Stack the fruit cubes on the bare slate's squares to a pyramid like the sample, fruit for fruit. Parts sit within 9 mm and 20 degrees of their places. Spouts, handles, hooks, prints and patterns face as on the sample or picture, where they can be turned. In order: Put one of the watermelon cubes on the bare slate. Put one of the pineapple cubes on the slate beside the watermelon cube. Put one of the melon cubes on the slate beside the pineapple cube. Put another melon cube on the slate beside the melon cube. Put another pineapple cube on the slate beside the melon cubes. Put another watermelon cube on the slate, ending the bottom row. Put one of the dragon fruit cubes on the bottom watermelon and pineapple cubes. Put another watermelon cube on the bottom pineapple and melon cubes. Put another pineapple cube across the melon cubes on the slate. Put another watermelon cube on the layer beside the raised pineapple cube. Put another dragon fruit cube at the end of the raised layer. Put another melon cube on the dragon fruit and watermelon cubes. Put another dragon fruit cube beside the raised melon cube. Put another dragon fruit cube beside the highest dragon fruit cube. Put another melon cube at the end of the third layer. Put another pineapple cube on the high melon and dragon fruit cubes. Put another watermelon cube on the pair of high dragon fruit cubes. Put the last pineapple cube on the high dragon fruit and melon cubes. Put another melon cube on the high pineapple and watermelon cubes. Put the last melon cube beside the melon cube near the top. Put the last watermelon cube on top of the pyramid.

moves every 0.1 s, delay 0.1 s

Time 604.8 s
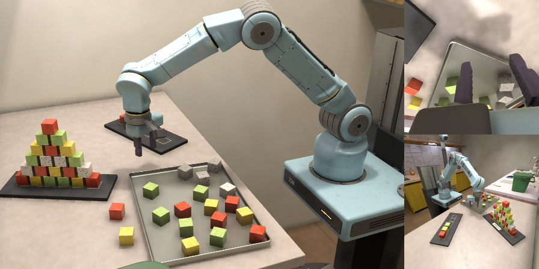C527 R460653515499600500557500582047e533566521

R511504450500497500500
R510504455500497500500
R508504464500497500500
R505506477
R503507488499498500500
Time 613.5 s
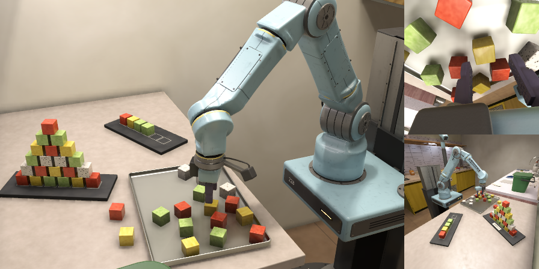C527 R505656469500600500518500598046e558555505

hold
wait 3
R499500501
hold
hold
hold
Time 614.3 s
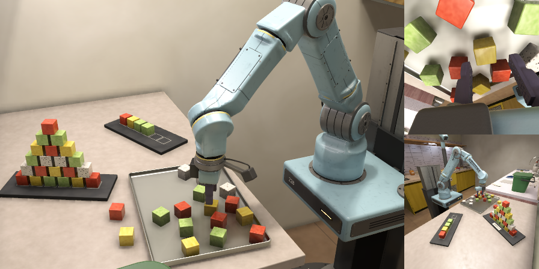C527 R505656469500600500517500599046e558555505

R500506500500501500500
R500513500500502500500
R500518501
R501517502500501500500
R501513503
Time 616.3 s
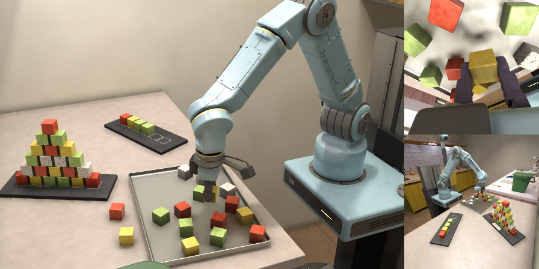C527 R505654472500600500523500597030e559554506

R478481546500507500500
R477490550500507500500
R477497552500507500500
R477499551500507500500
R477501551500507500500
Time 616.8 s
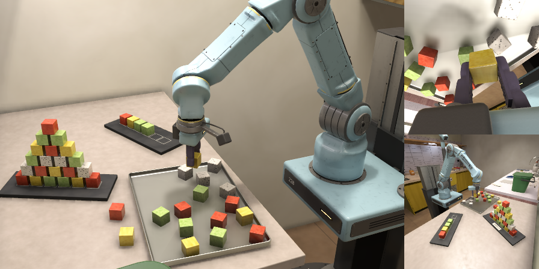C527 R493647498500600500535500594030e558550518

R476502551500507500500
R476503551500507500500
R477504552500508500500
R477504552500508500500
R477504551500507500500
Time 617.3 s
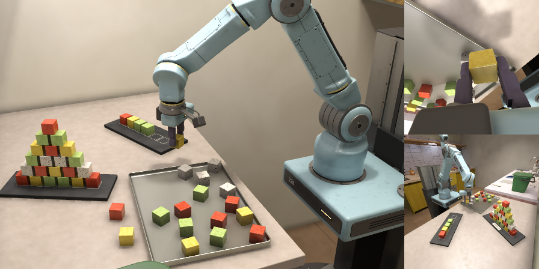C527 R480648526500600500548500588030e550552528

R476505552501507500500
R476506552501507500500
R477506550500507500500
R478507550500507500500
R480507544500507500500
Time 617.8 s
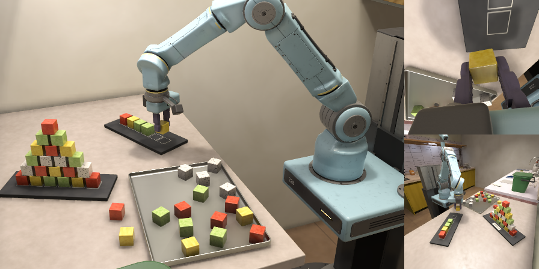C527 R467651553500600500559500581030e538558538

R484507535500507501500
R490507523500506501500
R495506512500505500500
R498504504
hold
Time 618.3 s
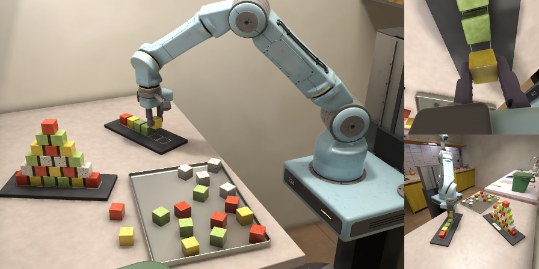C527 R461655567500600500568500574030e530564546

R500500500
hold
R500501500
R500506499
R500512499
R500516499
R500517500
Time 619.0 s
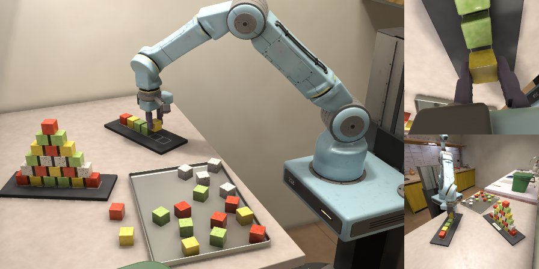C527 R461658567500600500568500574030e529566546

R500513500
R500508500500500500517
hold
hold
hold
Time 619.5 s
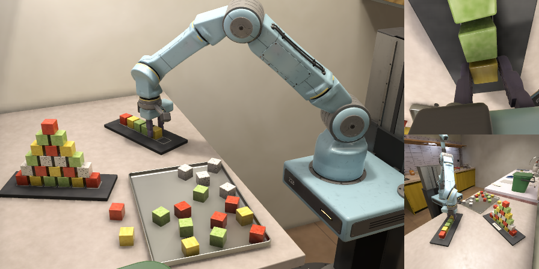C527 R461663567500600500568500574037e527568546

hold
hold
R499495500
R499490497
R499483490
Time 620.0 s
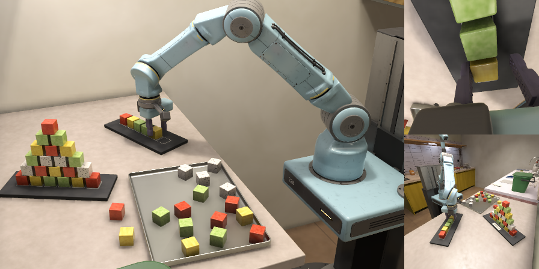C527 R461662567500600500568500574047e527568546

R501478481500501500500
R505480468500503500500
R509486457500503500500
R511492451500502500500
R512495450500502500500
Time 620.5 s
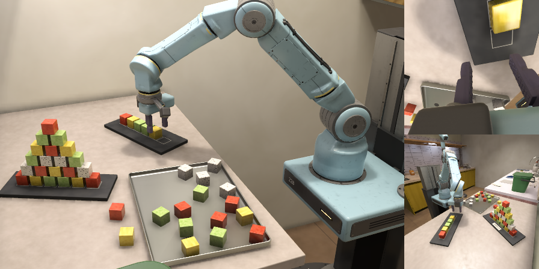C527 R463653551500600500570500571047e533562538

R512498451500503500500
R512499450500503500500
R513500451500503500500
R513501451
R513501450500502500500
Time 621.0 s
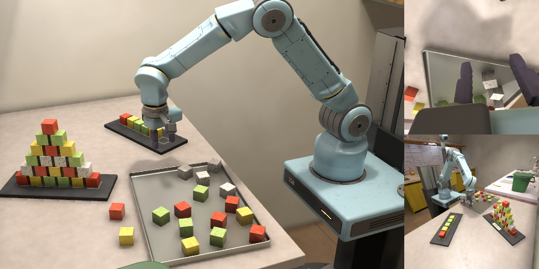C527 R470652524500600500574500568047e540559525

R513501451500503500500
R513502451499503500500
R513502450499502500500
R513502450500502500500
R513502450500503500500
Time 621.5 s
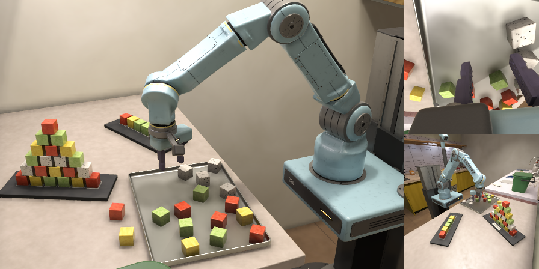C527 R477653497500600500577500564047e546559512

R513503451500503500500
R513503453500502500500
R511504458500502500500
R509505466500503499500
R506506478
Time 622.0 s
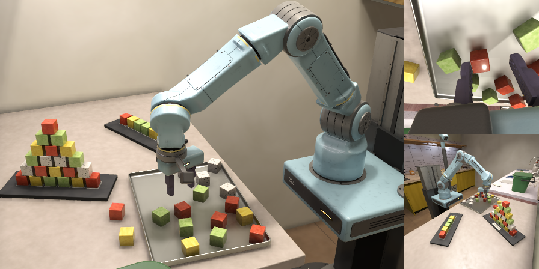C527 R484655472500600501580500560047e550563499

R503506488499501500500
R501504496
R500501499
R500500500500500500500
hold
R500501500
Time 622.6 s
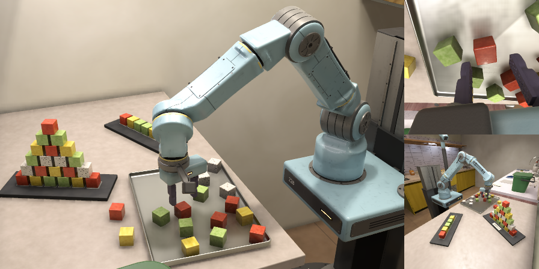C527 R485657468500600500581500559047e551565496

R500507500
R500513500
R501516501
R501516502
R502513502
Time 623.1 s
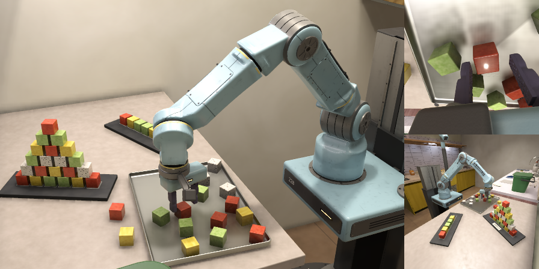C527 R485662468500600500581500559047e549567495

R502508501
hold
R500501500
R500501500500500500483
hold
